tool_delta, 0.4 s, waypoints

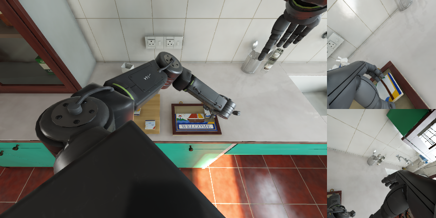R 278 191 324, 0 100 0, 72 0 69, 81, tips 13 -10 103, 18 89 104, 3 90 105, -11 90 102, -24 88 86. L 259 614 406, 0 100 1, 1 1 -100, 52, tips 13 -7 104, 20 -72 106, 5 -71 106, -8 -34 52, -18 -33 47. Base. Head 46 55. Camera 658, 0 82 57, 100 0 0

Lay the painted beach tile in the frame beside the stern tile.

R500500500500500500500 L498502511500501500485t500496500i500502500m500503500r500500500l500500501 B500500500
